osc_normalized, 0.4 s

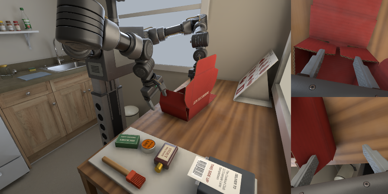R 398 -100 110, 7 42 -90, -14 -89 -43, 92. L 494 206 84, 1 0 -100, 98 -18 0, 60. Base. Camera 733 -659 431, -54 73 -42, 81 58 -5

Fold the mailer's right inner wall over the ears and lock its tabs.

[0.025, 0.176, -0.024, 0.000, 0.000, 0.000, -0.67, 0.000, 0.000, 0.000, 0.000, 0.000, 0.000, -0.11, 0.000, 0.000, 0.000]
